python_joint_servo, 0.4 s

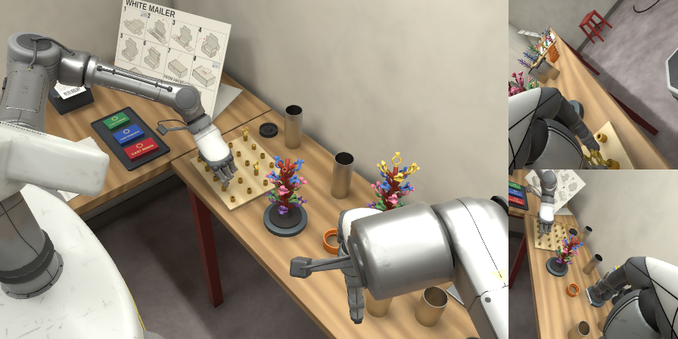R joints 80 96 -49 133 -71 64 -161, 388 -196 389, 0 0 -100, 71 70 0, 104, tips 9 -10 133, 25 112 135, 7 113 135, -11 113 131. L joints 54 82 -73 110 123 -44 -82, 534 338 55, 18 -6 -98, 12 99 -3, 6, tips 16 -35 134, 17 -67 135, 7 -47 76, -11 -44 68. Torso joints 721. Base. Camera 69 -405 960, 43 56 -71, 77 -64 -3
right.servo_j([1.403, 1.668, -0.854, 2.327, -1.240, 1.111, -2.815])
right.gripper.move(0.104)
right.move_thumb(0.009, -0.010, 0.133)
right.move_index(0.025, 0.112, 0.135)
right.move_middle(0.007, 0.113, 0.135)
right.move_ring(-0.011, 0.113, 0.131)
left.servo_j([0.950, 1.427, -1.273, 1.919, 2.139, -0.763, -1.431])
left.gripper.move(0.006)
left.move_thumb(0.016, -0.035, 0.134)
left.move_index(0.017, -0.067, 0.135)
left.move_middle(0.007, -0.047, 0.076)
left.move_ring(-0.011, -0.044, 0.068)
torso.move(0.721)
base.move(0.000, 0.000, 0.000)

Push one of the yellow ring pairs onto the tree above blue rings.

right.servo_j([1.403, 1.668, -0.854, 2.327, -1.241, 1.110, -2.815])
left.servo_j([1.104, 1.474, -1.348, 2.019, 2.025, -0.795, -1.139])
left.gripper.move(0.000)
left.move_thumb(0.017, -0.042, 0.132)
left.move_index(0.017, -0.061, 0.133)
left.move_middle(0.007, -0.047, 0.072)
left.move_ring(-0.010, -0.044, 0.063)
